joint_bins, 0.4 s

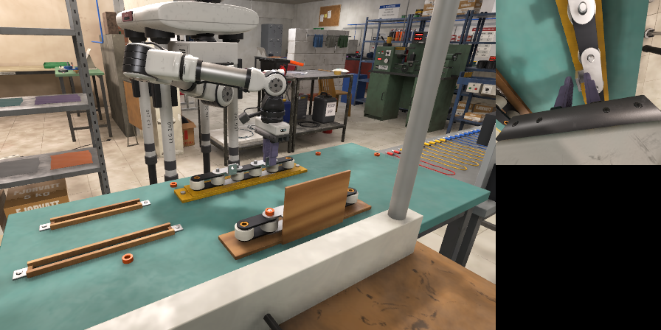R joints 71 109 -86 129 -72 82 152, 602 -30 71, -2 0 -100, -100 10 1, 22. Torso joints 589. Base. Camera 1245 -577 399, -75 54 -38, 58 81 2

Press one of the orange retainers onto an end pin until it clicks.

121 136 147 121 145 140 113 78 128 128 128 128
